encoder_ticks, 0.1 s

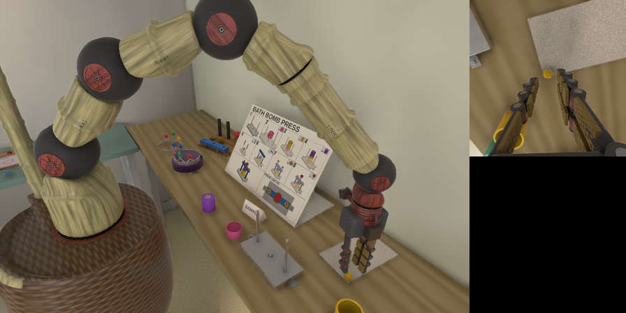R joints 48 39 22 79 0 40 71, 473 -494 68, 1 -1 -100, 88 -48 1, 31. Torso joints 260. Base. Camera -83 -667 687, 59 64 -50, 72 -69 -3
2597,2492,2298,2943,2049,2498,2851,31,260,0,0,2048

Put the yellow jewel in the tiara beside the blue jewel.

2597,2503,2301,2938,2050,2490,2851,31,260,0,0,2048
